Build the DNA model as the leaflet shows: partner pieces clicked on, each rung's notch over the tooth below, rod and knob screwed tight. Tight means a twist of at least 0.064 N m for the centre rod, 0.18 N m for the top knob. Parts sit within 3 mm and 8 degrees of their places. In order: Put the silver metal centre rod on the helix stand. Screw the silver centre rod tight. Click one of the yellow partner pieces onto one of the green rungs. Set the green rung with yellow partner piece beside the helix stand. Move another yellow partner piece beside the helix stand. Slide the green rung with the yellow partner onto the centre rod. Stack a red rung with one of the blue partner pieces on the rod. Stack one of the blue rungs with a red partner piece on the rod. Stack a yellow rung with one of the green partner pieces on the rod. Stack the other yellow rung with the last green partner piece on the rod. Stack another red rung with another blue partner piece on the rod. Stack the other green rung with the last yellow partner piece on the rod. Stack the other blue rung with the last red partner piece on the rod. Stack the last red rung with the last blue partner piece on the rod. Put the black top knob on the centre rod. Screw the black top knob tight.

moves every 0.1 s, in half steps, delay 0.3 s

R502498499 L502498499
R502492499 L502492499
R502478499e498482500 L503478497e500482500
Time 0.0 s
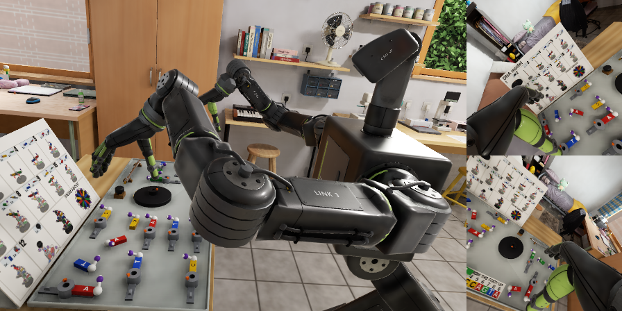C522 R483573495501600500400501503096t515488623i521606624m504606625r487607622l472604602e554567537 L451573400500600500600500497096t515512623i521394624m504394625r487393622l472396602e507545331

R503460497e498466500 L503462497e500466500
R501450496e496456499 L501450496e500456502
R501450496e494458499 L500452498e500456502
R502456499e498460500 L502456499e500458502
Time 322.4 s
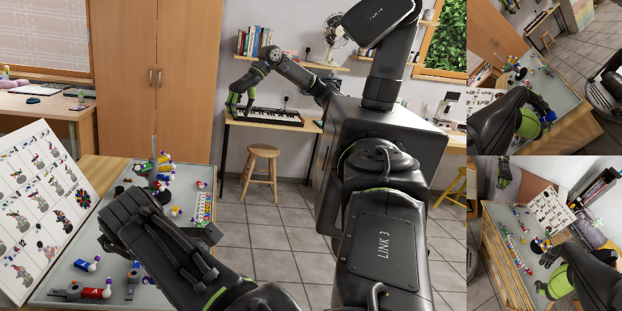C522 R515558500501600500415501447032t515523624i524570626m506570625r490540566l479539560e600540534 L481602356500600501497501400011t515467624i524442626m507441625r490457556l478458551e526547278

L394526519
L382530520
L379532522500498502500e422522573
L379534522e424518584
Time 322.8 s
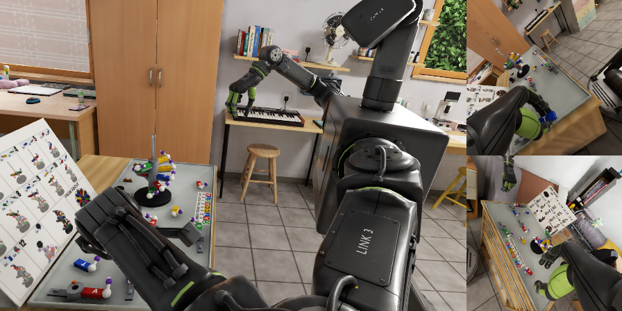C522 R515558501501600500415501447032t515523624i524570626m506570625r490540566l479539560e600540534 L470605358500600501497501400011t515467624i524442626m507441625r490457556l478458551e518549282

L381532522
L396532522
L417530521
L447526516
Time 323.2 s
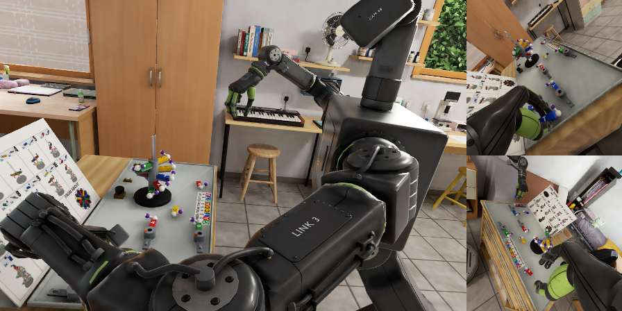C522 R515558501501600500415501447032t515523624i524570626m506570625r490540566l479539560e600540534 L443612363501600501497501400011t515467624i524442626m507441625r490457556l478458551e501555299

L475522510
L490516506
L497510503
hold
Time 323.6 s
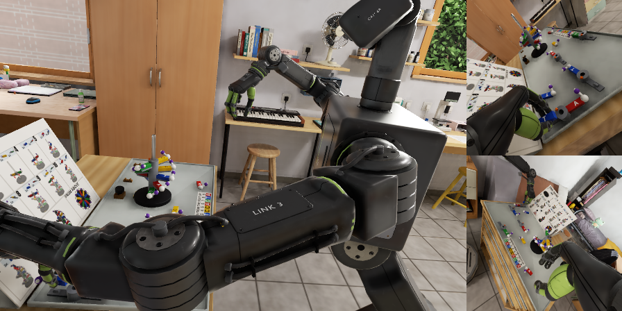C522 R515558501501600500415501447032t515523624i524570626m506570625r490540566l479539560e600540534 L426618367501600501497501400011t515467624i524442626m507441625r490457556l478458551e489559319

L500500498500498502500
hold
hold
hold
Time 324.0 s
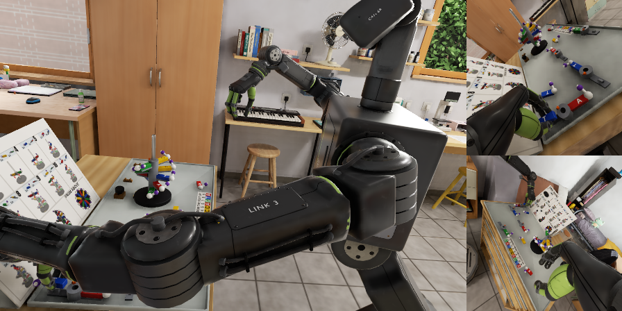C522 R515558501501600500415501447032t515523624i524570626m506570625r490540566l479539560e600540534 L423622369500600501497501400011t515467624i524442626m507441625r490457556l478458551e489561323

hold
hold
L502496499
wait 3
L501506502500502500500
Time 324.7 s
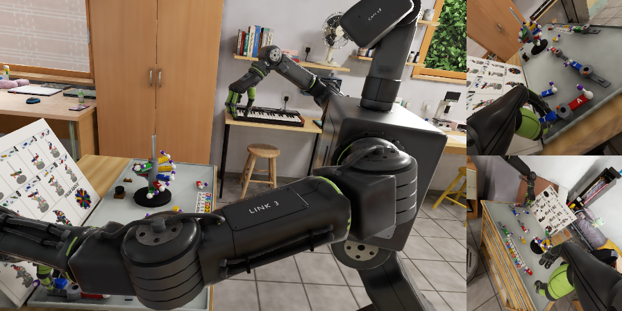C522 R515558501501600500415501447032t515523624i524570626m506570625r490540566l479539560e600540534 L423622369499600500498500400011t515467624i524442626m507441625r490457556l478458551e489561322

L503512503500504500500
L503512503
L502508499
L502504499
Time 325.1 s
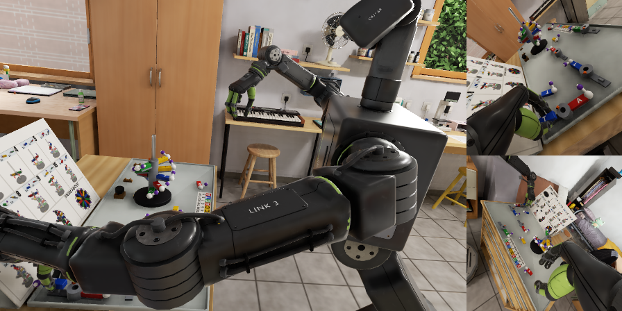C522 R515558501501600500415501447032t515523624i524570626m506570625r490540566l479539560e600540534 L423623369499600500497500400011t515467624i524442626m507441625r490457556l478458551e489561322

hold
hold
L502502499
L503504497t503479493m499511495
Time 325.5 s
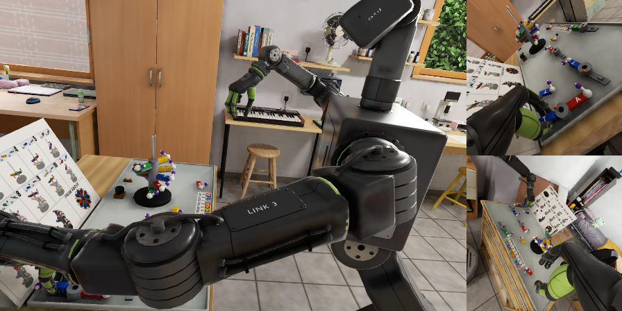C522 R515558501501600500415501447032t515523624i524570626m506570625r490540566l479539560e600540534 L423625369499600500497500400011t515467624i524442626m507441625r490457556l478458551e489562323

L503506497
L502508499
L502512499
L502512499
L502510499
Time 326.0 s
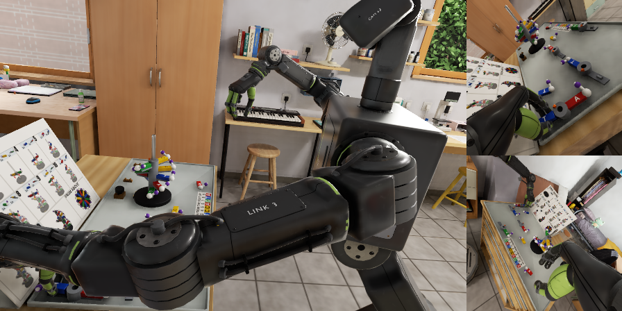C522 R515558501501600500415501447032t515523624i524570626m506570625r490540566l479539560e600540534 L424626369499600500496500400011t515467625i524442626m507441625r490457556l478458551e489563324

hold
hold
L502482499498498500500
L502454507498494500500e502472476
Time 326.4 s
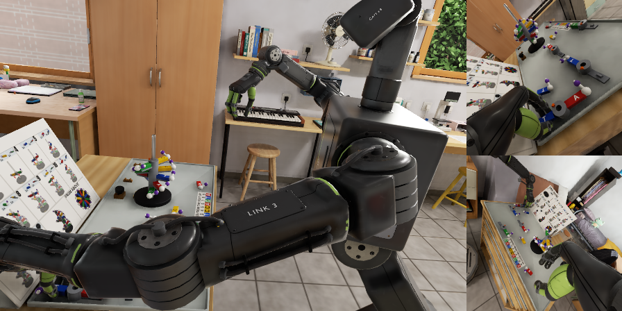C522 R515558501501600500415501447032t515523624i524570626m506570625r490540566l479539560e600540534 L424628369499600501497501400011t515468625i524442626m506442625r490457556l478458551e489564324

L504426540500484502500e501460471
L511410573502474500500e499454477
L514404592502466500500
L515408598500460500500
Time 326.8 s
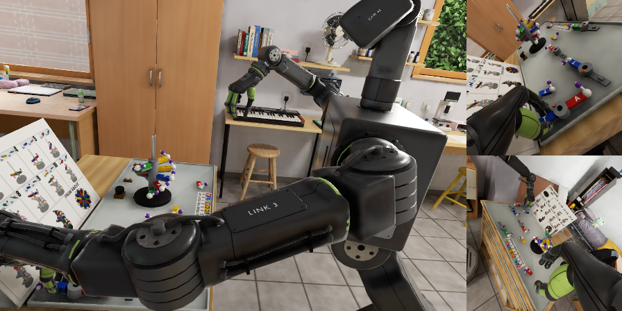C522 R515558501501600500415501447032t515523624i524570626m506570625r490540566l479539560e600541534 L423623370499600500499500400011t515468625i524442626m506442625r490457556l478458551e489561322

L514410602500456500500
L512412602500452500500
L511412604502452500500e484428550
L514412602502452500500e485428562
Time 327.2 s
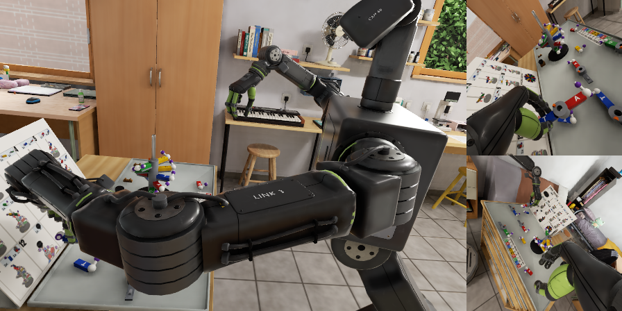C522 R515558501501600500415501447032t515523624i524570626m506570625r490540566l479539560e600540534 L426604389499600500523500403011t515468625i524442626m506442625r490457556l478458551e488551319

L514412600502450500500e487432577
L514412602502452500500e494430591
L512412602500456500500
L511414596500458500500
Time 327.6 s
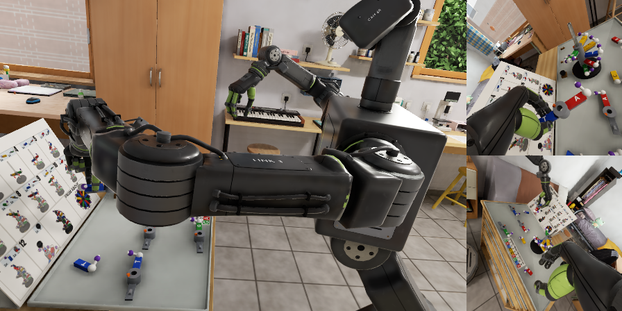C522 R515558501501600500415501447032t515523624i524570626m506570625r490540566l479539560e600540534 L428585412499600499556500417011t515468625i524442626m506442625r490457556l478458551e485536330

L511428579500464502500
L508448558500472502500
L505472528502484500500
L503488505502494500500
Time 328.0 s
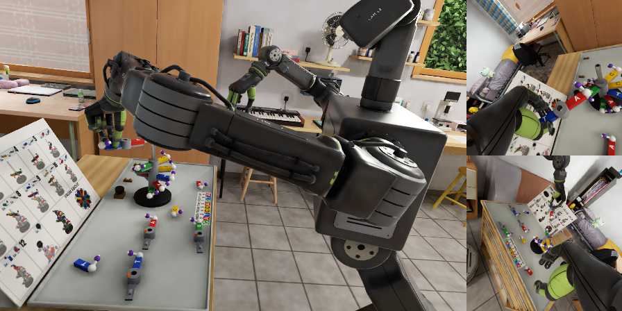C522 R515558501501600500415501447032t515523624i524570626m506570625r490540566l479539560e600540534 L431566435499600499580500440011t515468625i524442626m506442625r490457556l478458551e485522352

hold
hold
hold
hold
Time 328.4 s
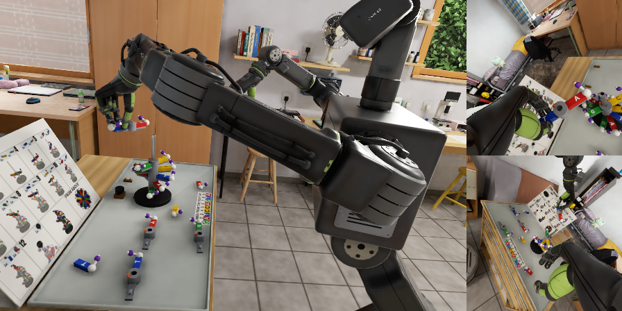C522 R515558501501600500415501447032t515523624i524570626m506570625r490540566l479539560e600540534 L432559443499600499588500452011t515468625i524442626m506442625r490457556l478458551e487518362

L502498499
B500499501
B500498502
B499497502
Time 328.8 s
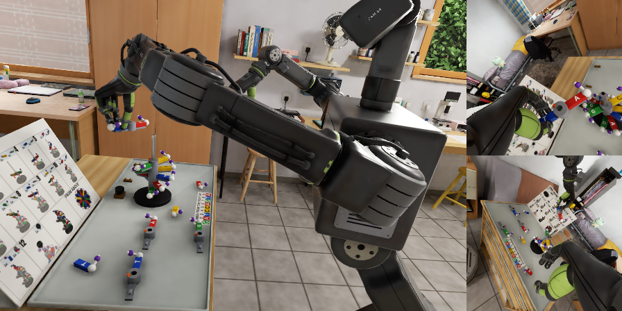C522 R515558501501600500415501447032t515523624i524570626m506570625r490540566l479539560e600540534 L432559443499600499588501452011t515468625i524442626m506442625r490457556l478458551e487518362

B499496503
B499495504
B499494504
Lt501478492i498511496m499509496 B499493505
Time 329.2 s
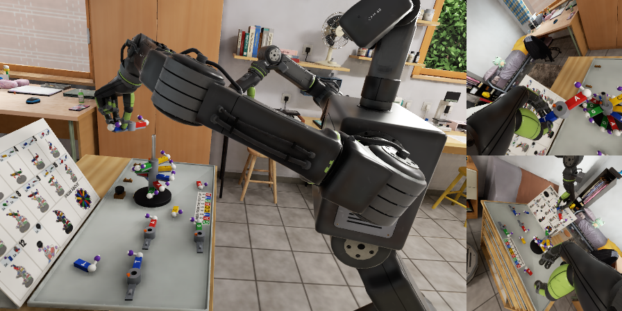C522 R515558501501600500415501447032t515523624i524570626m506570625r490540566l479539560e599540534 L432560443499600499588501452011t515468625i524442626m506442625r490457556l478458551e488518362

B499493506
B499492506
B499491506
B498491507
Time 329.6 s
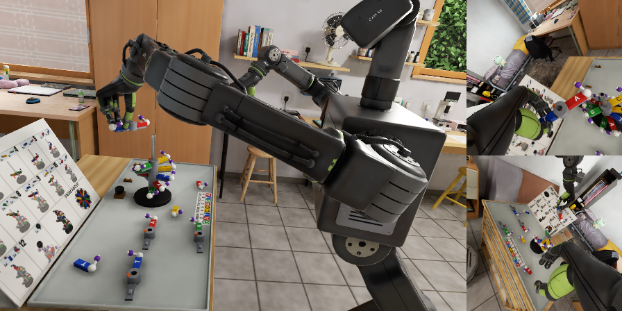C522 R515558503501600500416501446032t515523624i524570626m506570625r490540566l479539560e599540537 L432559443499600499589501454011t515468625i524442626m506442625r490457556l478458551e489518364

B498491507
B498490507
B498489508
B498489508
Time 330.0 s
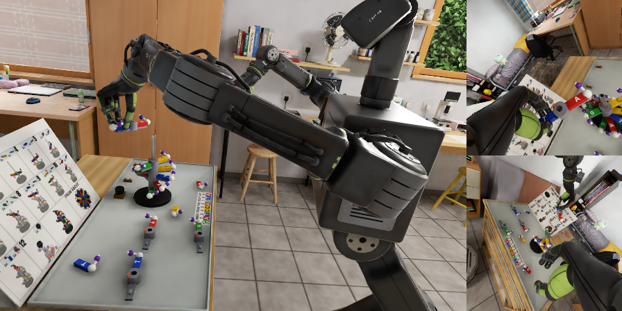C522 R514558505501600500417501444032t515523624i524570626m506570625r490540566l479539560e597540541 L433560444499600499589501455011t515467625i524442626m506442625r490457556l478458551e491518365

B499490508
B499490508
B498490508
B498490507
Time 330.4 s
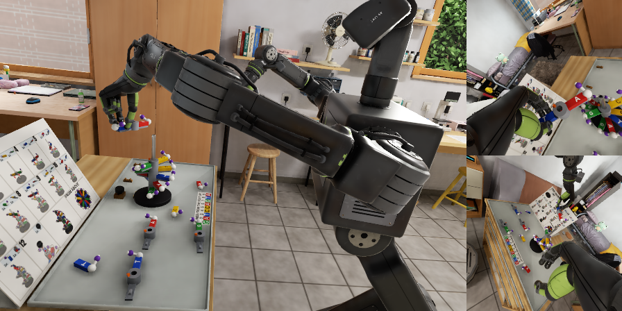C522 R514558508501600500418501442032t515523624i524570626m506570625r490540566l479539560e596540545 L434559444499600499591501458011t514467625i524442626m506442625r490457556l478458551e494518367

B498490507
B499491507
B499492506
B499492506
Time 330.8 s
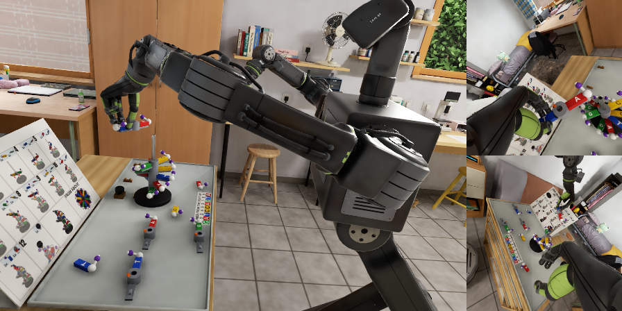C522 R512558510501600500420501440032t515523624i524570626m506570625r490540566l479539560e594540550 L434560445499600499591501460011t514467625i524442626m506442625r490457556l478458551e496518369

B498493506
B499494505
B499494504
B499495503
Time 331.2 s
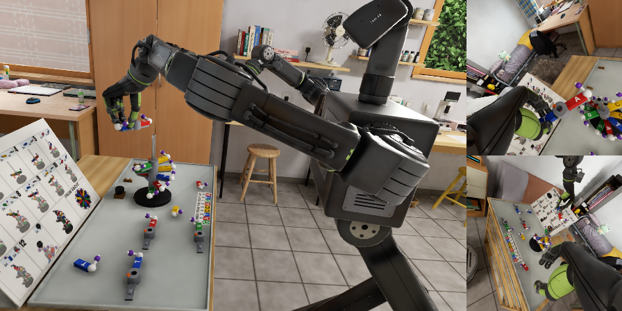C522 R512558512501600500421501439032t515523624i524570626m506570625r490540566l479539560e592540554 L435560446499600499592501461011t514467625i524442626m506442625r490457556l478458551e498518371

B499496503
B500497502
hold
B500499501
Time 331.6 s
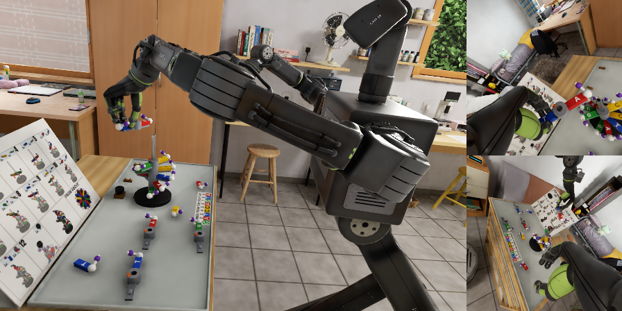C522 R511558513501600500422501438032t515523624i524570626m506570625r490540566l479539560e592540556 L435559446499600499593501463011t514467625i524442626m506442625r490457556l478458551e500518372

hold
hold
B499498501
Lt503478492i498511495 B499497502
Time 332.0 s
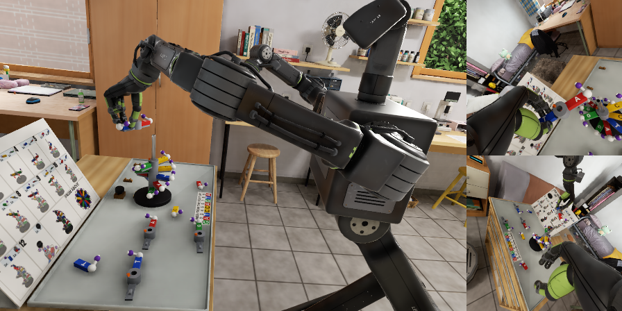C522 R511558514501600500422501437032t515523624i524570626m506570625r490540566l479539560e591540557 L435560446499600499593501463011t514467625i524442626m506442625r490457556l478458551e500518373

B499496503
B499495504
B499494505
B499493505
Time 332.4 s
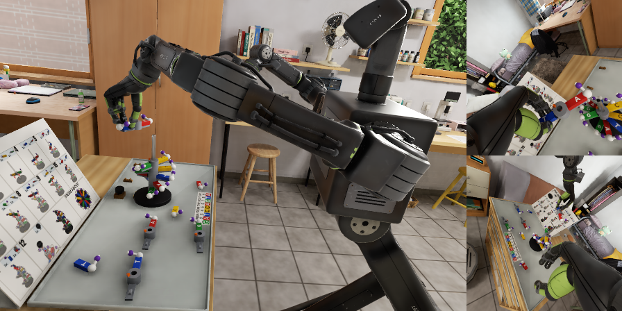C522 R511558514501600500423501437032t515523624i524570626m506570625r490540566l479539560e591540558 L436560446499600499593501464011t515468625i524443626m506442625r490457556l478458551e501518373

B499493505
B499492506
B499492506
B499491507
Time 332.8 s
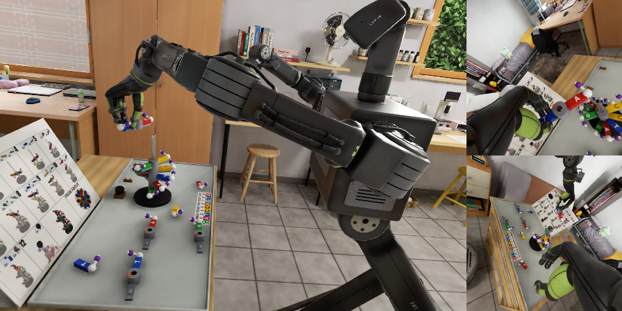C522 R511558516501600500423501436032t515523624i524570626m506570625r490540566l479539560e590540560 L436560447499600499594501465011t515468625i525443625m506442625r490457556l478458551e502518375

B498490507
B498490507
B498490508
B498490508
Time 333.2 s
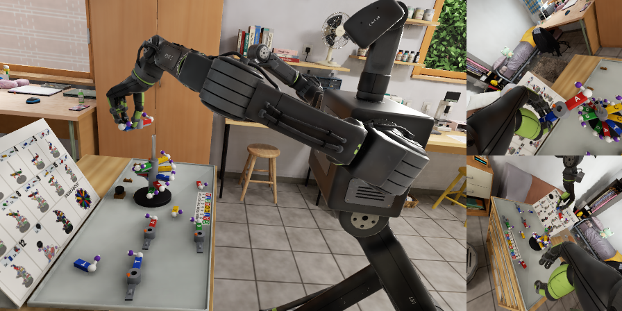C522 R510558518501600500425501434032t515523624i524570626m506570625r490540566l479539560e588540564 L436560447499600499594501467011t515468625i525443625m506442625r490457556l478458551e504518376

B498490508
B499490508
B499489508
B498489507
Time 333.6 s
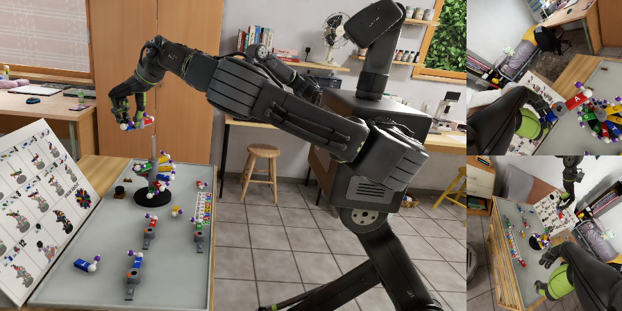C522 R509558520501600500426501433032t515523624i524570626m506570625r490540566l479539560e586540568 L437559448499600499595501469011t515468625i525443625m506442625r490457556l478458551e506518379

B498490507
B498491507
B499491507
B499491507
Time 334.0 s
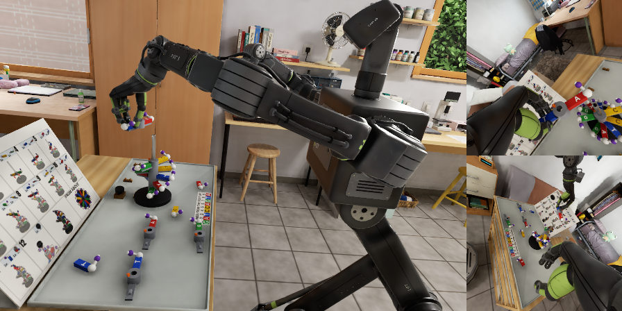C522 R507558523501600500428501431032t515523624i524570626m506570625r490540566l479539560e584540572 L438560449499600499596501471011t515468625i525443625m506442625r490457556l478458551e509518381

B499492507
B498492506
B499493505
B499494504
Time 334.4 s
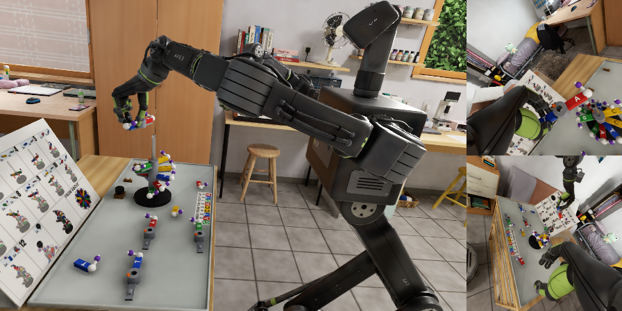C522 R507558525501600500429501429032t515523624i524570626m506570625r490540566l479539560e581540576 L438559449499600499596501473011t515468625i525443625m506442625r490457556l478458551e511518383

B499495504
B499495504
B499496503
B500497502
